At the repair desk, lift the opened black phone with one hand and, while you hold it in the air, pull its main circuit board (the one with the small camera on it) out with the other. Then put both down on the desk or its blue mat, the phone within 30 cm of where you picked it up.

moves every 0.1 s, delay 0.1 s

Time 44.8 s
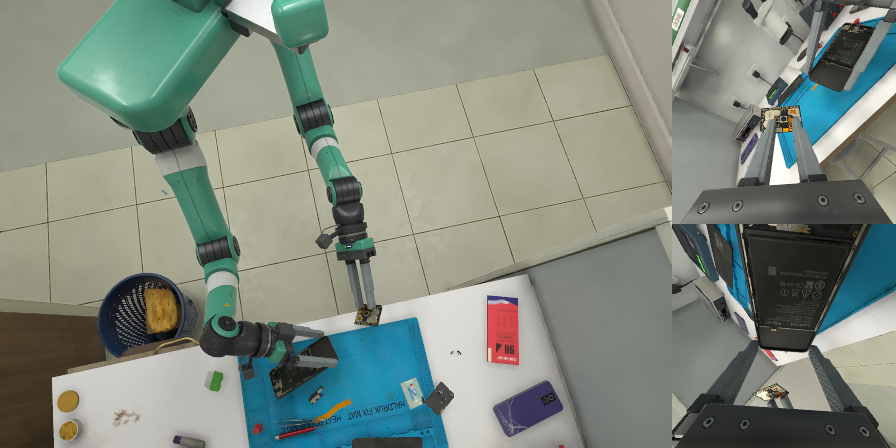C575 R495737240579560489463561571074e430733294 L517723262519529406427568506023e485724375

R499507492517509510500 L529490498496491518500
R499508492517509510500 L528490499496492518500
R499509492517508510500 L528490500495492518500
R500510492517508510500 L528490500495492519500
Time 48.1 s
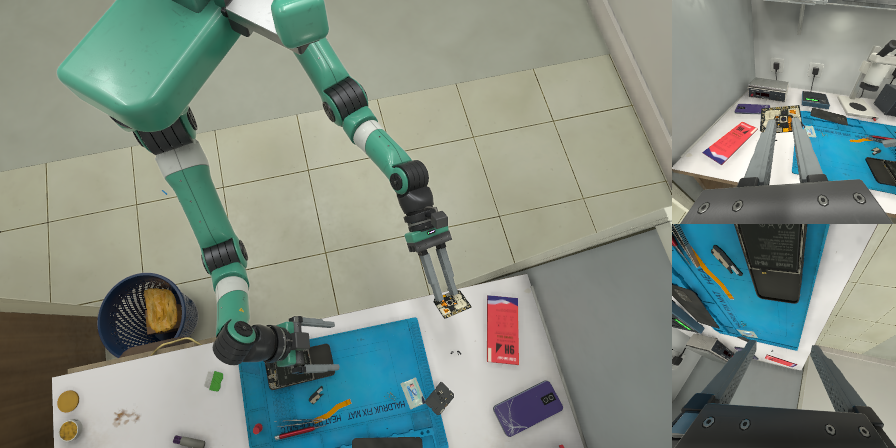C575 R498735242570571495488518598080e437724290 L556709266531527409409482463023e504702373

R500500500
B500500494
B501501482
B502502469
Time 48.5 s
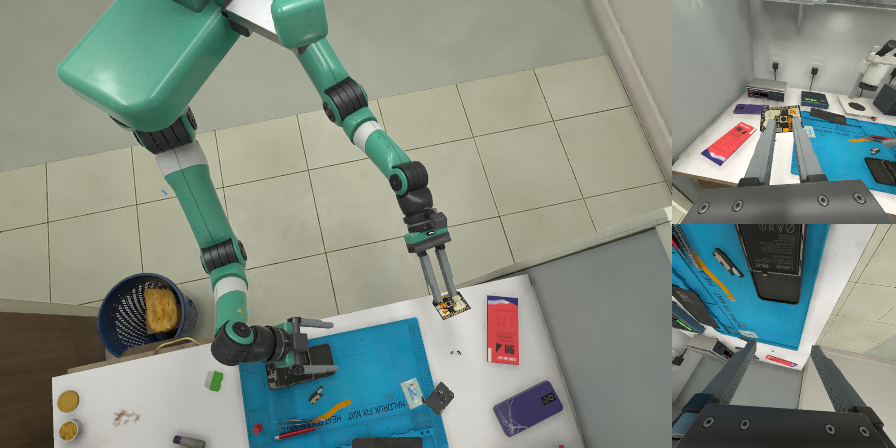C575 R497735241570571495489518598080e436724289 L554709265530527409408482464023e504702373

B502503456
B502503445
B503503436
B504503430
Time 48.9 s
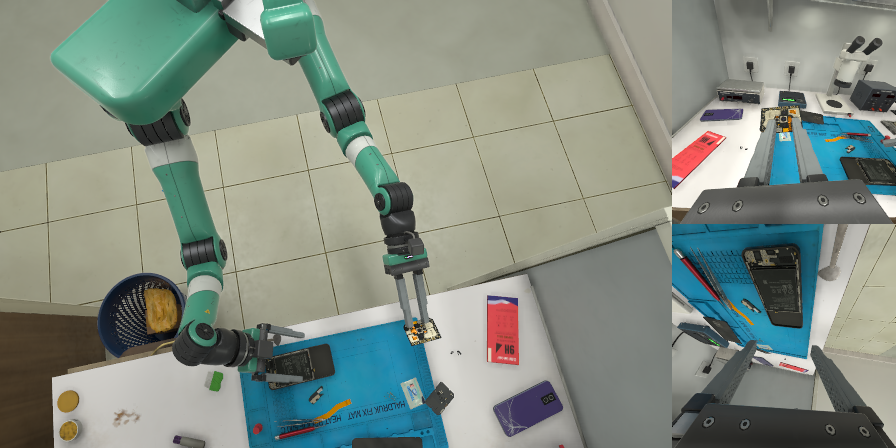C575 R480735236569571487501518598080e425724291 L540709253519527406405482475023e502702366

B504504425
B504504424
B504504425
B503504429
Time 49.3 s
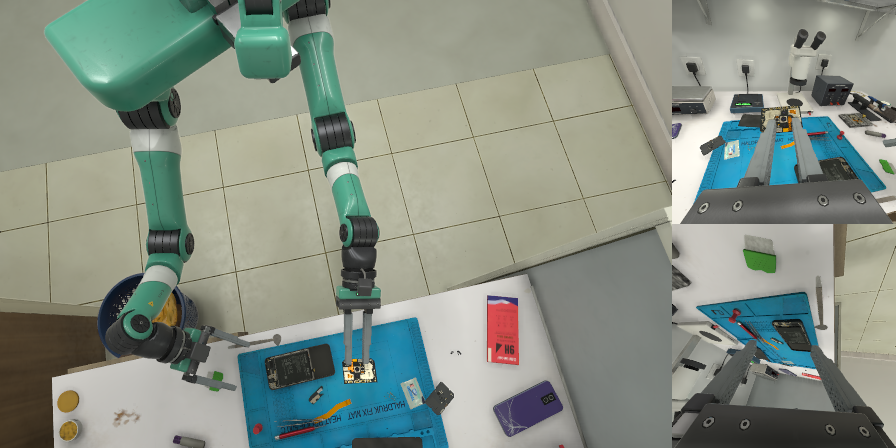C575 R443735231563571470525518595080e405724297 L505709233496527404402482499023e497702353

B503504434
B503503443
B502502454
B502502466
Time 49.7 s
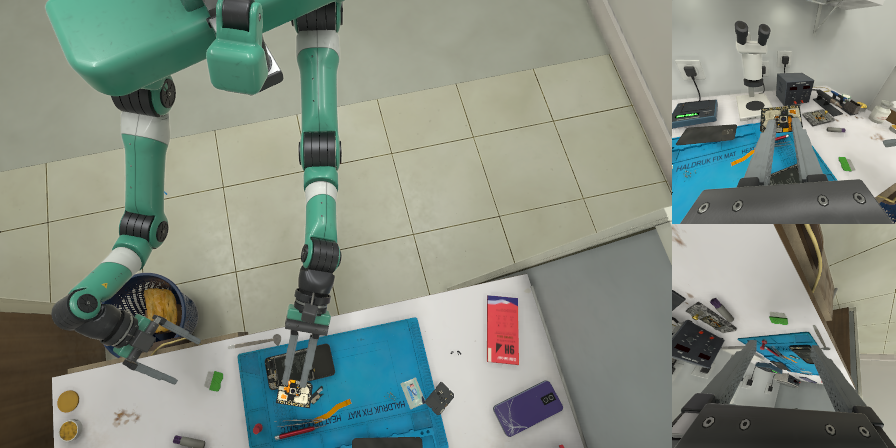C575 R415735233557571459542518589080e389724306 L476709224478527406403482518023e490702343

B501501479
B500500491
hold
hold
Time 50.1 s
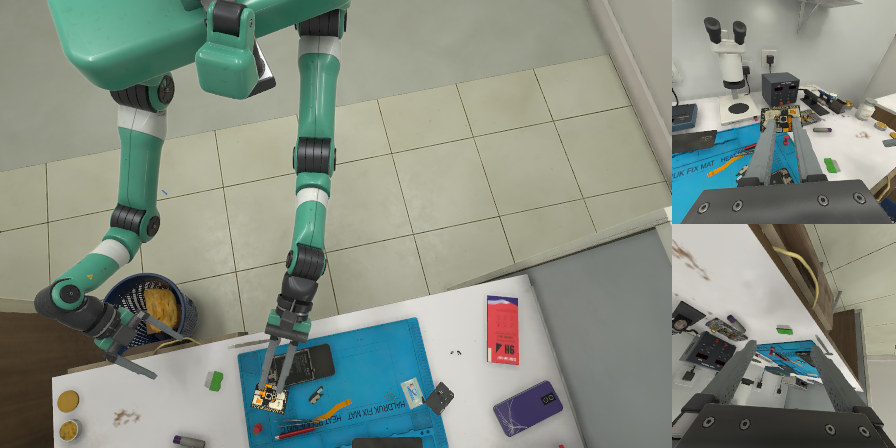C575 R406735235554571456547518587080e384724310 L467709222473527408404482523023e487702339

hold
hold
hold
L516514505504498497500
L533529510508497493500
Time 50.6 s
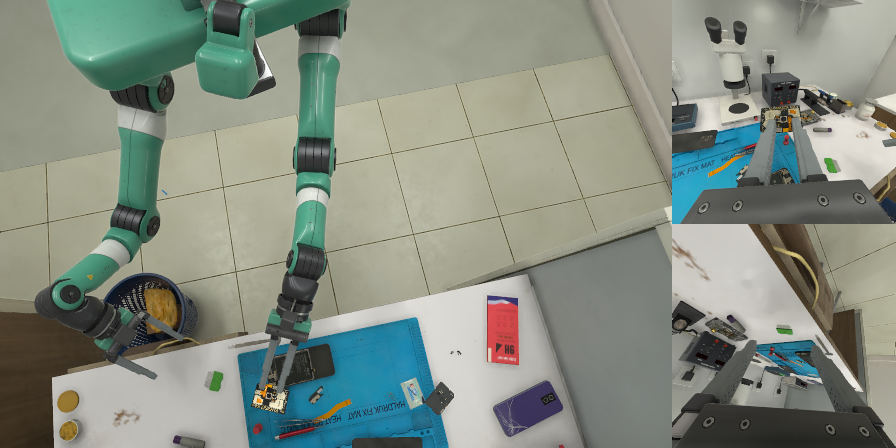C575 R407735235554571456547518587080e384724310 L468709222473527408404482523023e487702340

L545540514510495491500
L548542514511495491500
L547542514512494493500
L546542514512494494500
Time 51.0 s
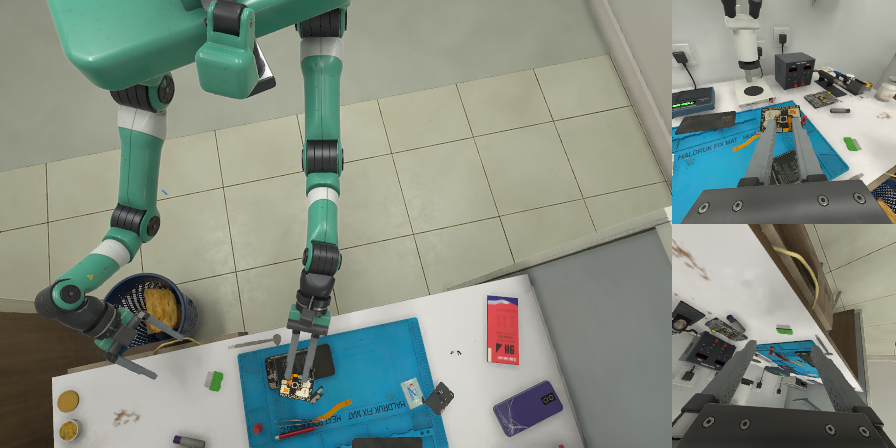C575 R407735235554571456547518587080e384724310 L481721227480539410402489517023e492709342

L546542514512493494500
L545543514512493495500
L542541513511493495500
L538539513510494496500
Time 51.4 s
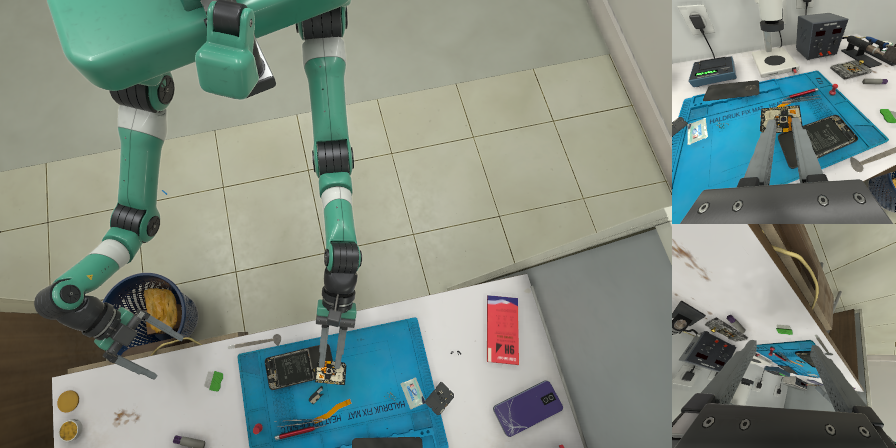C575 R407735235554571456547518587080e384724310 L497736232490553416400494508023e498712344

L530533511508495497500
L524527508506496497500
L516519505504498498500
L511514504503499498500
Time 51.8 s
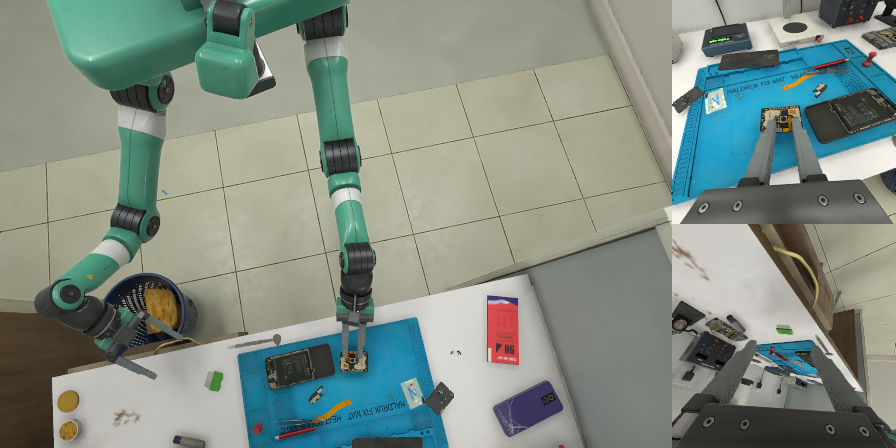C575 R407735235554571456547518587080e384724310 L509749236498562422400498501023e501713344

L508510503502499499500
L506509502502499499500
L504506501
L503504500501500499517
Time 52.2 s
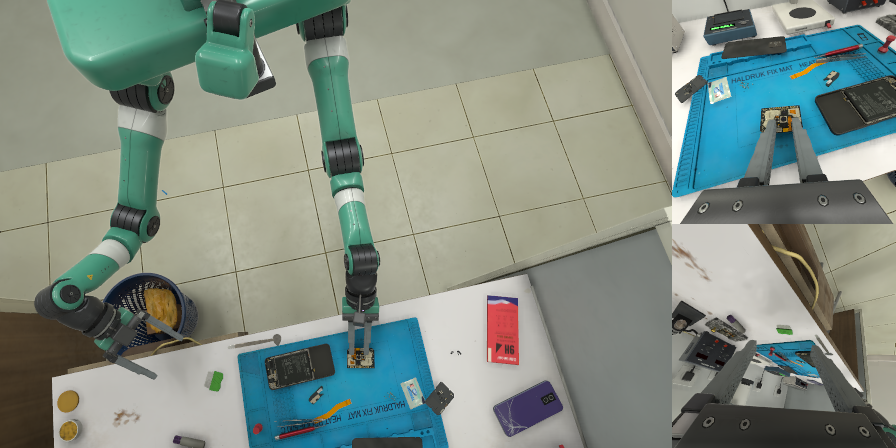C575 R407735235554571456547518587080e384724310 L513753237500565424400499499023e502713344

L501502500
hold
hold
hold
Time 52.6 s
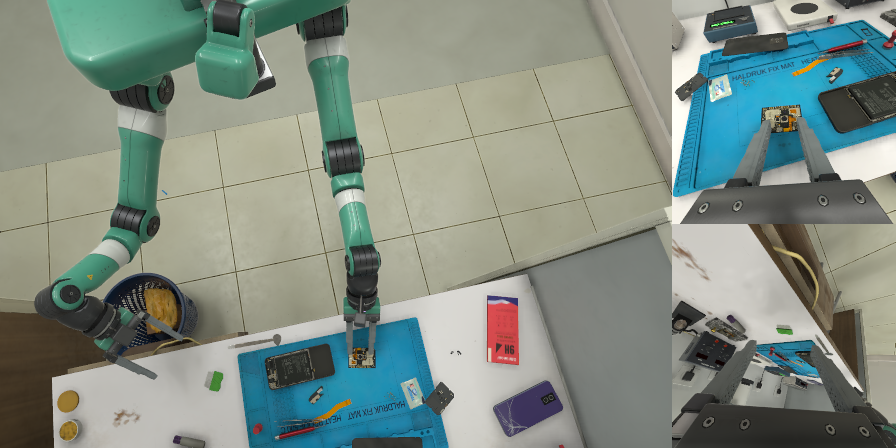C575 R407735235554571456547518587080e384724310 L513754237501565424400500499040e503712344

hold
L500496500
L500492500499500500500
L501483499496499500500
L502476497493499500500
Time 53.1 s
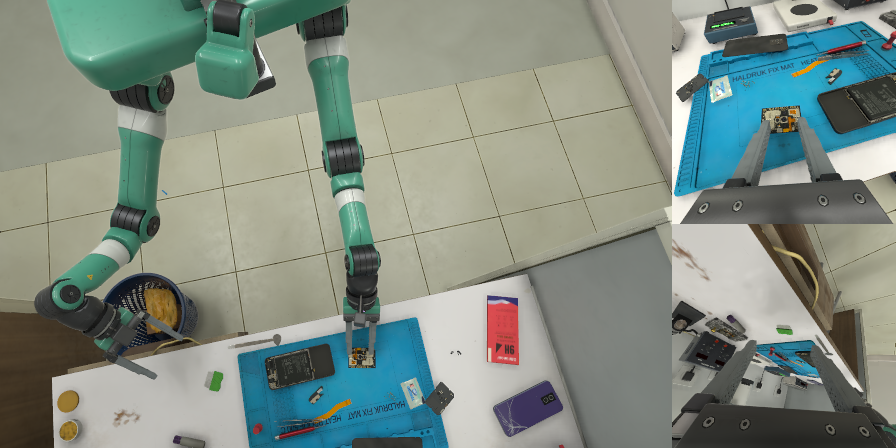C575 R407735235554571456547518587080e384724310 L513753237501565424400500499040e503712344

L502468497489499500500
L502463498485500500500
L500463503483500500500
L498467509483501500500
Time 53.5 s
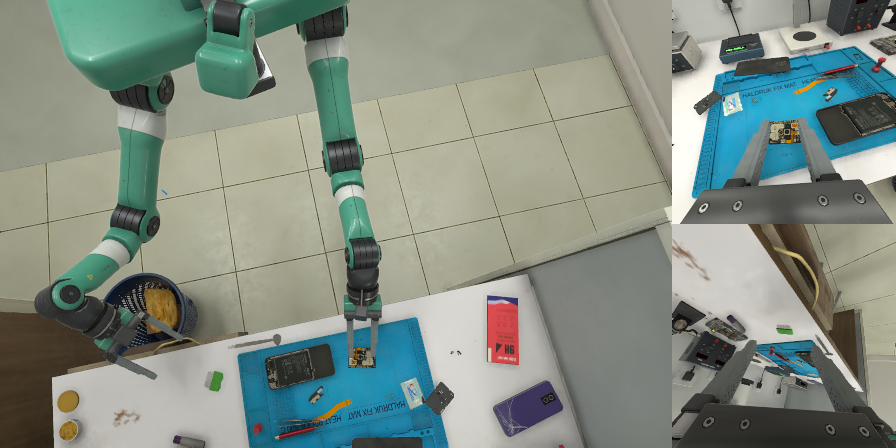C575 R407735235554571456547518587080e384724310 L514743236502555417400500498040e502718347

L498478509488501500500
hold
hold
L500499499
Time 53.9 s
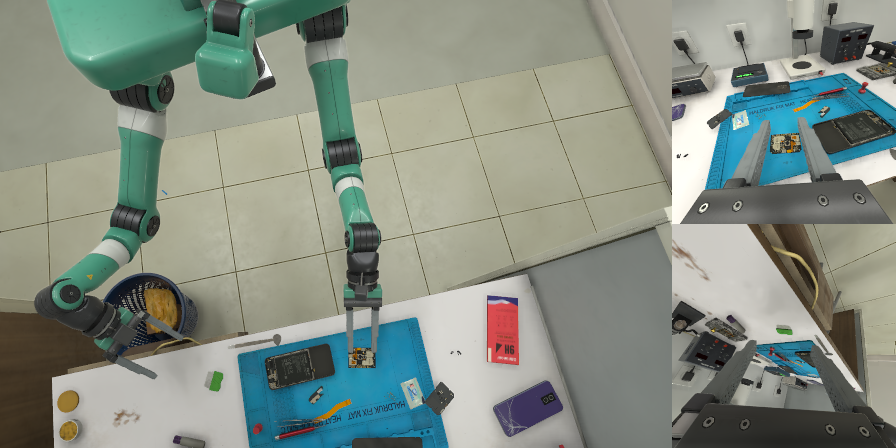C575 R406735235554571456547518587080e384724310 L514734239501542409400500499040e502726352

hold
hold
hold
hold
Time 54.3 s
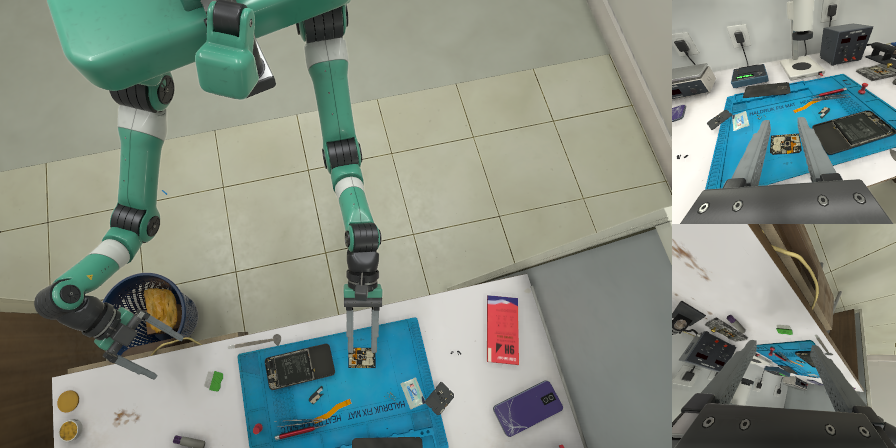C575 R407735235554571456547518587080e384724310 L514734239501542409400500499040e502726352

hold
hold
hold
hold
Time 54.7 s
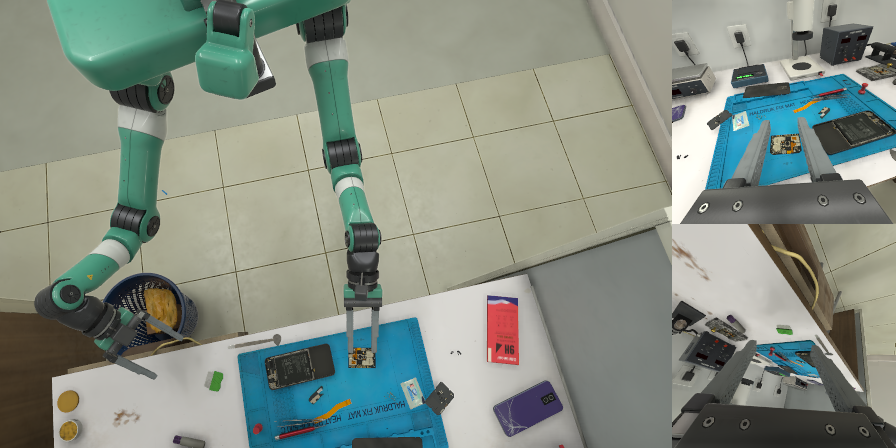C575 R407735235554571456547518587080e384724310 L514734239501542409400500499040e502726352

done
